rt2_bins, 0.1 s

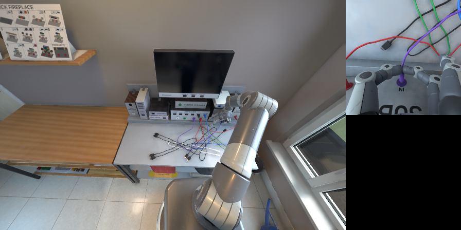R 674 -313 85, 9 -1 -100, 7 100 0, 0, tips 0 -14 159, 30 99 175, 0 8 161, -30 94 176. Base. Camera 19 153 921, 68 -3 -74, -4 -100 0

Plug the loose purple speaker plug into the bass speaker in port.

0 129 128 130 128 128 128 255 128 128 128 128 128 128 128 128 128 128 128 128 128 128 128
